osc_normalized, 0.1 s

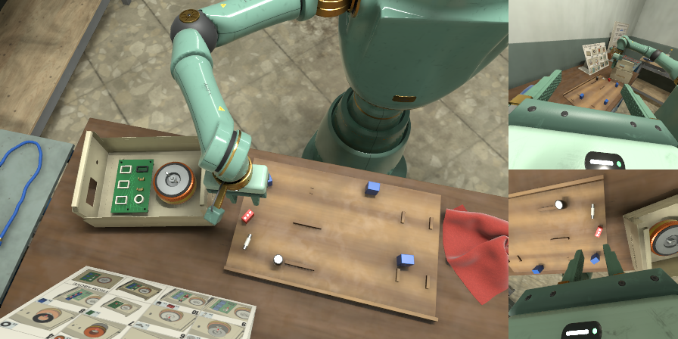R 515 -388 174, 3 9 -100, -5 -99 -9, 36. L 404 242 404, 49 -86 -13, -87 -48 -6, 110. Camera 755 -316 892, -39 -8 -92, -9 99 -4

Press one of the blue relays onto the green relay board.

[0.035, 0.166, -0.036, 0.055, -0.027, 0.183, 0.34, 0.000, 0.000, 0.000, 0.000, 0.000, 0.000, -1.00]
